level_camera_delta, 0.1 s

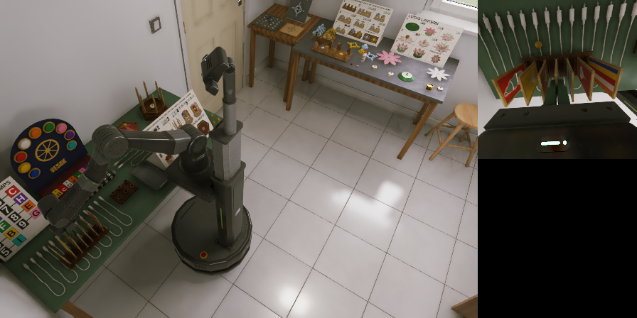R -729 1324 632, 0 100 0, 55 0 84, 3. Base. Camera 1469, 1 78 62, 100 -1 0

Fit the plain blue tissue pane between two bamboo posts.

R500471500500500500497 B500500500
